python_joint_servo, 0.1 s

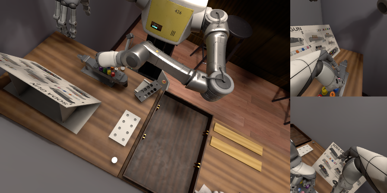R joints 89 80 -42 109 -91 99 -130, 514 -258 374, 0 0 -100, 100 0 0, 104, tips 9 -10 133, 25 112 135, 7 113 135, -11 113 131. L joints 84 31 -73 117 77 -40 66, 456 -210 154, -49 -36 -80, -59 81 0, 14, tips 15 -30 134, 16 -72 135, 7 -47 79, -11 -44 71. Torso joints 653. Base. Camera 882 40 766, -46 1 -89, -34 92 19
right.servo_j([1.562, 1.404, -0.725, 1.905, -1.587, 1.720, -2.270])
right.gripper.move(0.104)
right.move_thumb(0.009, -0.010, 0.133)
right.move_index(0.025, 0.112, 0.135)
right.move_middle(0.007, 0.113, 0.135)
right.move_ring(-0.011, 0.113, 0.131)
left.servo_j([1.467, 0.540, -1.271, 2.034, 1.345, -0.704, 1.150])
left.gripper.move(0.014)
left.move_thumb(0.015, -0.030, 0.134)
left.move_index(0.016, -0.072, 0.135)
left.move_middle(0.007, -0.047, 0.079)
left.move_ring(-0.011, -0.044, 0.071)
torso.move(0.653)
base.move(0.000, 0.000, 0.000)

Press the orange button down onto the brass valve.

right.servo_j([1.561, 1.405, -0.725, 1.906, -1.587, 1.720, -2.270])
left.servo_j([1.495, 0.548, -1.259, 2.051, 1.325, -0.732, 1.195])
left.gripper.move(0.007)
left.move_thumb(0.016, -0.034, 0.134)
left.move_index(0.017, -0.067, 0.135)
left.move_middle(0.007, -0.047, 0.080)
left.move_ring(-0.011, -0.044, 0.070)
